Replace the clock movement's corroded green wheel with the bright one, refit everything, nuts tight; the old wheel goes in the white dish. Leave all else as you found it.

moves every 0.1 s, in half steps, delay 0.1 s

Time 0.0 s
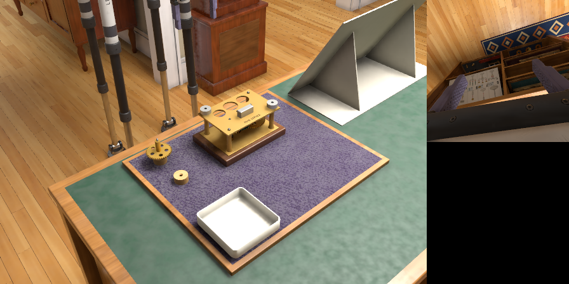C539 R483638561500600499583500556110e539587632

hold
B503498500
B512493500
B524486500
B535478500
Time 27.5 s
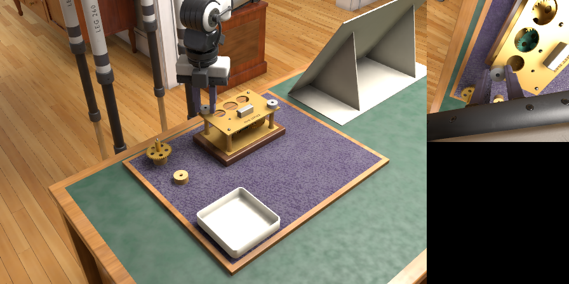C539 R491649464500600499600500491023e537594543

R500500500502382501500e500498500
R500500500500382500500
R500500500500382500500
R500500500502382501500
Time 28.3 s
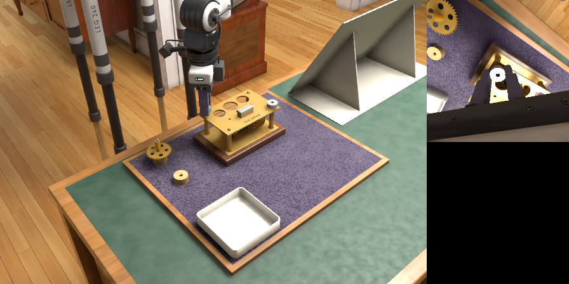C539 R491649464500600499510501599023e536591543

R500500500500382500500
R500500500502382501500
R500500500502380501500
R500500500500380500500
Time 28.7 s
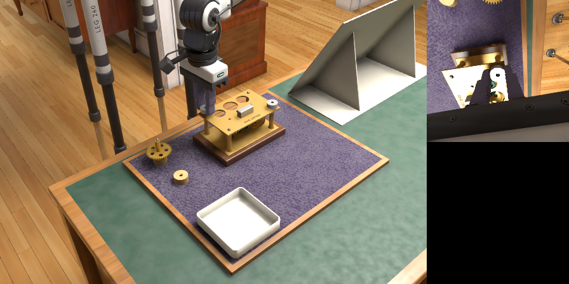C539 R491649464500600499425501566023e536589543

R500500500500382500500e500496500
R500500500500382500500
R500500500500382500500
R500500500500382500500
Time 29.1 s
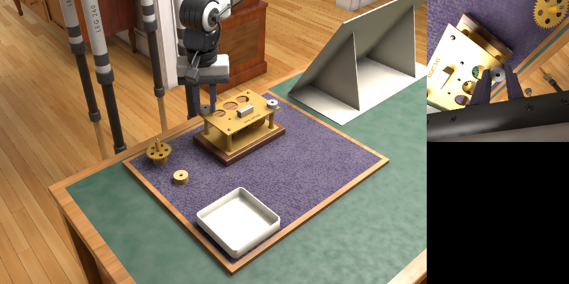C539 R491649464500600499401500488023e536587543

R500500500500382500500
R500500500500382500500
R500500500500382500500
R500500500500382500500
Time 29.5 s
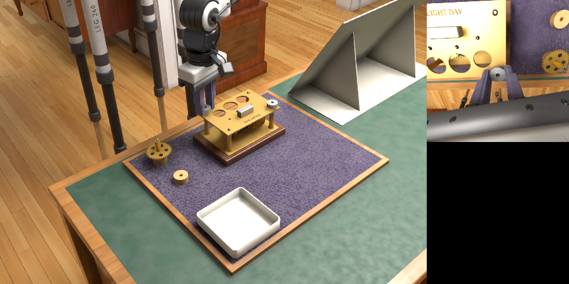C539 R491649464500600499443500418023e535584543

R500500500500382500500
R500500500500380500500e497488501
R500500500500388500500
R500500500500428500500
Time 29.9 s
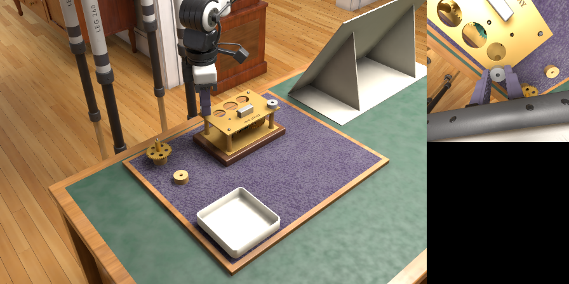C539 R491649464500600499514499401023e535580543

hold
hold
hold
R500502500499500502510
R500502500499500502509
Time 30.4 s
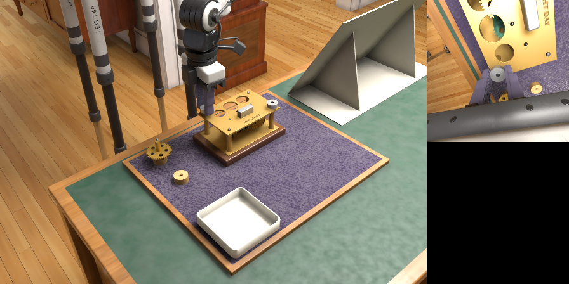C539 R491648464500600499553499415023e534579543

R500502500500500500500
hold
R500498500500526500500
R500498500500570500500
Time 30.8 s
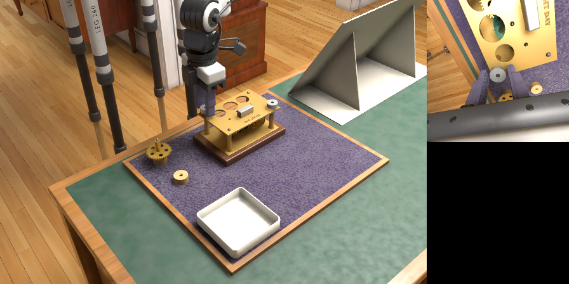C539 R491649464500600499554499416032e535579543

R500500500500606500500
R500500500500618500500
R500500500500620500500
R500500500500620500500
